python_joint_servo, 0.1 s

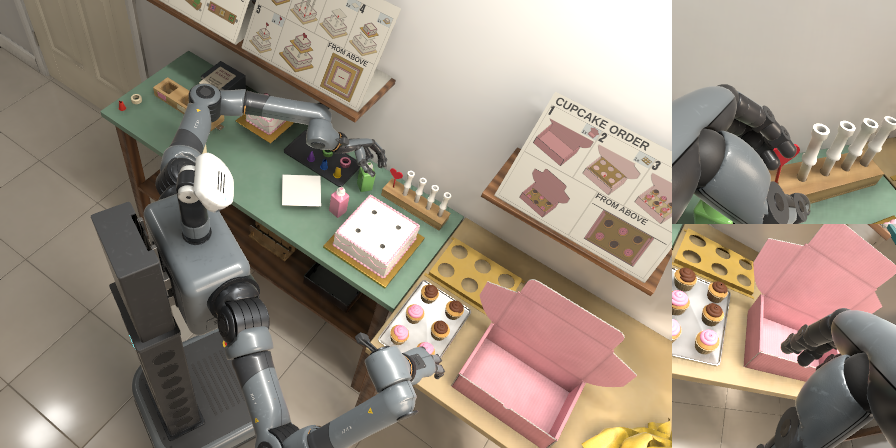R joints -20 68 71 104 -95 106 170, 329 -509 318, 0 0 -100, 100 0 0, 96, tips 17 -13 122, 29 106 123, 6 107 125, -18 107 121. L joints 65 73 -65 92 -108 27 -99, 684 135 166, 28 -69 -67, -94 -35 -3, 32, tips 17 -22 123, 26 -71 124, 6 -71 124, -13 -40 67. Torso joints 574. Base. Camera -193 -824 1632, 36 46 -81, 86 -50 10
right.servo_j([-0.343, 1.182, 1.238, 1.815, -1.656, 1.851, 2.963])
right.gripper.move(0.096)
right.move_thumb(0.017, -0.013, 0.122)
right.move_index(0.029, 0.106, 0.123)
right.move_middle(0.006, 0.107, 0.125)
right.move_ring(-0.018, 0.107, 0.121)
left.servo_j([1.130, 1.267, -1.134, 1.613, -1.878, 0.474, -1.720])
left.gripper.move(0.032)
left.move_thumb(0.017, -0.022, 0.123)
left.move_index(0.026, -0.071, 0.124)
left.move_middle(0.006, -0.071, 0.124)
left.move_ring(-0.013, -0.040, 0.067)
torso.move(0.574)
base.move(0.000, 0.000, 0.000)

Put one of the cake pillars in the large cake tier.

right.servo_j([-0.343, 1.182, 1.238, 1.815, -1.655, 1.852, 2.963])
left.servo_j([1.157, 1.137, -1.146, 1.386, -1.764, 0.476, -1.876])
left.gripper.move(0.033)
left.move_thumb(0.017, -0.021, 0.123)
left.move_index(0.026, -0.072, 0.124)
